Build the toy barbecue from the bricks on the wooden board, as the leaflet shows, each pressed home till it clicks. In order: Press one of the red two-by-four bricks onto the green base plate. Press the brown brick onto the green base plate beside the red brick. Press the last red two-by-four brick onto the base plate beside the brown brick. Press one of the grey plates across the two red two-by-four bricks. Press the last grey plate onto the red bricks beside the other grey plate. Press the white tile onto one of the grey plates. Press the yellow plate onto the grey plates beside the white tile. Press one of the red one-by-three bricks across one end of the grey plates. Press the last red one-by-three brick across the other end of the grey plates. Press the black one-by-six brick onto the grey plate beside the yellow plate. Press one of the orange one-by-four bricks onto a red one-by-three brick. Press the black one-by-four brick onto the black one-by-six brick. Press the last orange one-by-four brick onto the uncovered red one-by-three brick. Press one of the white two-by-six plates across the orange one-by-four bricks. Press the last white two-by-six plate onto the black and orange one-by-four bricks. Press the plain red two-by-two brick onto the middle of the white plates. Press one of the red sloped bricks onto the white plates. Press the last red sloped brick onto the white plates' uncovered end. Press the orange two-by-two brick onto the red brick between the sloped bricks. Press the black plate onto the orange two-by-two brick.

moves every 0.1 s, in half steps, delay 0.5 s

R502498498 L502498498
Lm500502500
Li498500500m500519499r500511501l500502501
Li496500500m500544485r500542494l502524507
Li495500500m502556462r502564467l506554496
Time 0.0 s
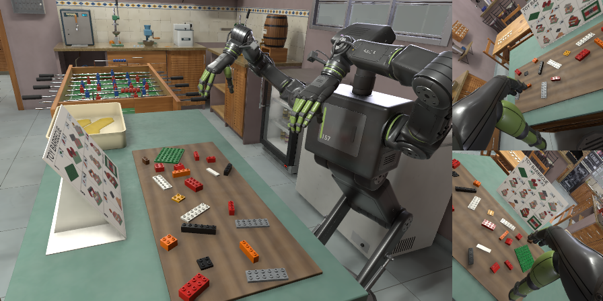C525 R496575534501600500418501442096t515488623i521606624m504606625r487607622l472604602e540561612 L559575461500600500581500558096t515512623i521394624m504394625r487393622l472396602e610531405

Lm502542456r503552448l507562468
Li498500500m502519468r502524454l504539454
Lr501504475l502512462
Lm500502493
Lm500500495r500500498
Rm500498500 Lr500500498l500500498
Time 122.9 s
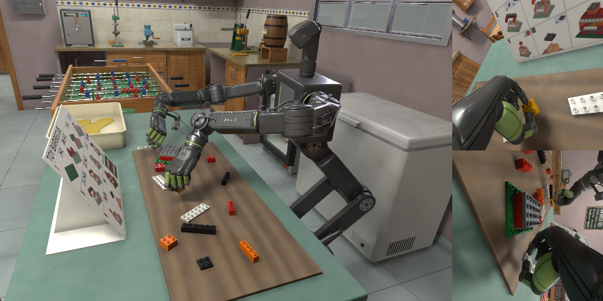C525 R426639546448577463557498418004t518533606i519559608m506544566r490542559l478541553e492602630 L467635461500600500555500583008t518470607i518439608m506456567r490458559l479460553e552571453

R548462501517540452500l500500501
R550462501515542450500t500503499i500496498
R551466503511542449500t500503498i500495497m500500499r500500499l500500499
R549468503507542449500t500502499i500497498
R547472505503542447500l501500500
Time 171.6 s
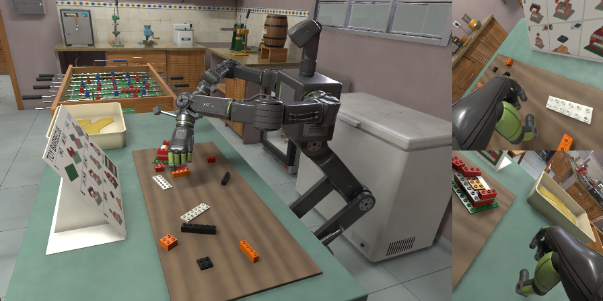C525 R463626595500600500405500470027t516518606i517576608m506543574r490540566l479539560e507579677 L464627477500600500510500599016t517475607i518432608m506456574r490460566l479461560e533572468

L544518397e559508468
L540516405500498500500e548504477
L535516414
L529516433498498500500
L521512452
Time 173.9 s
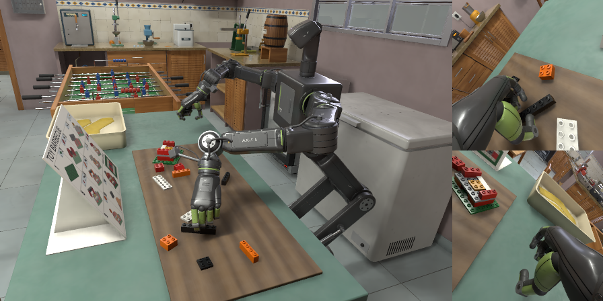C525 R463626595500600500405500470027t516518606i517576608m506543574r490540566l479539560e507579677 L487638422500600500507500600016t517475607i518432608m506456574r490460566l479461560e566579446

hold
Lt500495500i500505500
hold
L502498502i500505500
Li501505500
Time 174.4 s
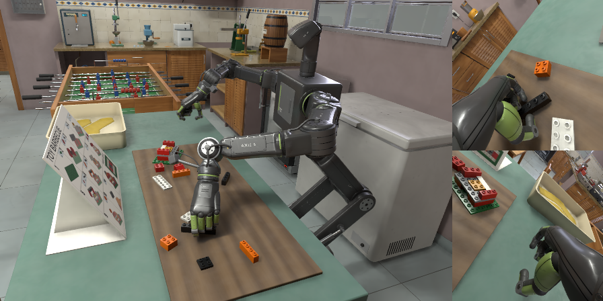C525 R463626595500600500405500470027t516518606i517576608m506543574r490540566l479539560e507579677 L487643422500600500507500600016t517475607i518432608m506456574r490460566l479461560e565581446

Lt501499500i501505500
Lt500503500i500505500
Li500505500
L502494502i501505500
L502486502i501506500
L502476502i501506499
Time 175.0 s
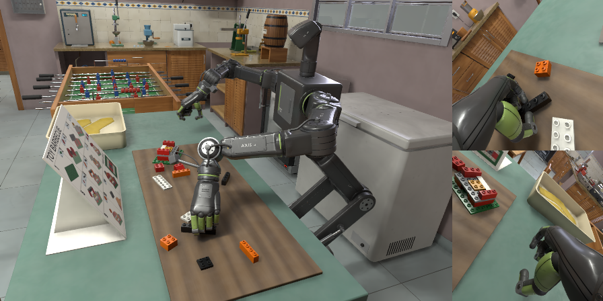C525 R463626595500600500405500470027t516518606i517576608m506543574r490540566l479539560e507579677 L487643422500600500507500600007t517470607i518438608m506456574r490460566l479461560e566581446

L501458506500502500500t501497499i500501499
L496446519500508498500t501494498i500502497m500500498r500499498l500500498e498476502
L485452554500522498500t501492497i501504496m500500497r500500497
L475464591500538500500i501506496l501500497
L473472607500544500500t500496497m500500497r500500497
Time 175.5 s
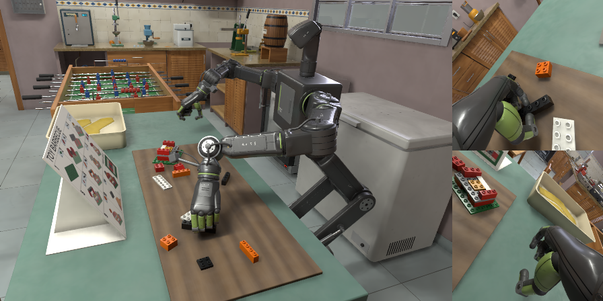C525 R463626595500600500405500470027t516518606i517576608m506543574r490540566l479539560e507579677 L487641422500600500507500600007t517473607i519445609m506456574r490460566l479461560e566580446

L471474610500546500500m500500497r500500497l501499498
L471476608500546500500m500500497l500500498e483484508
L471478610500546502500m500500497r500500497l500500498
L471480610502546502500
L471482608502546500500t499498497m500500497r500500497l500499498
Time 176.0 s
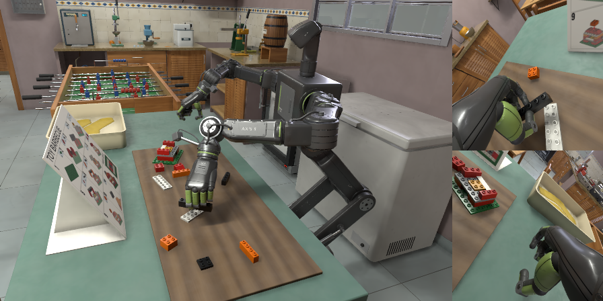C525 R463626595500600500405500470027t516518606i517576608m506543574r490540566l479539560e507579677 L482630436500600500528500596004t518469607i519442609m506456571r490460563l479461557e566576446

L471484608500546500500e462488520
L471486610500546500500m500500497r499499498l500499498e458484524
L471488610500546500500
L471492608502546500500
L469494610502546502500t499497498m500499499r500499499l500499499
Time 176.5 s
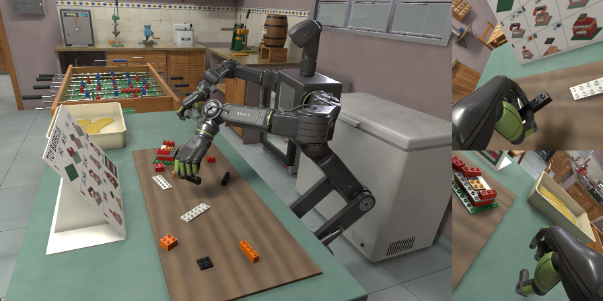C525 R463626595500600500405500470027t516518606i517576608m506543574r490540566l479539560e507579677 L473625466500600500566500575004t518469607i518442609m506456567r491460560l479460554e560573449

L469494608500546502500e452494537
L471500608500546500500e450496541
L471502608502546502500r500498499l500500499e450504543
L474506599502544502500e454508543
L475508591500540502500e456510545
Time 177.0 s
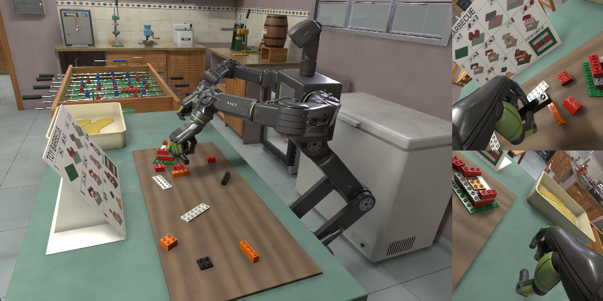C525 R463626595500600500405500470027t516518606i517576608m506543574r490540566l479539560e507579677 L464623496501600500592499539005t518469606i518443609m506456563r490459557l479459552e548571455

L480508575502532502500e464510540
L486508556502524502500
L493508533500514500500
L498508518500508500500
L501506506
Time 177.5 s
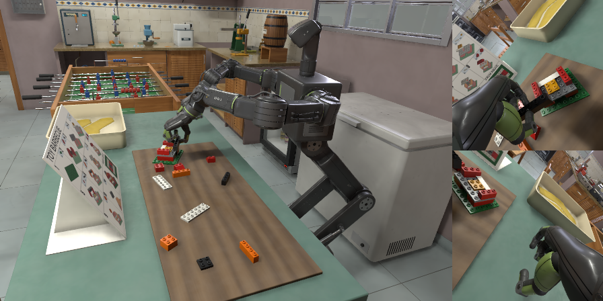C525 R463626595500600500405500470027t516518606i517576608m506543574r490540566l479539560e507578677 L455624525500600500600499497005t518469607i518443609m506455563r490457556l478458551e534571467

hold
L502498498
hold
hold
hold
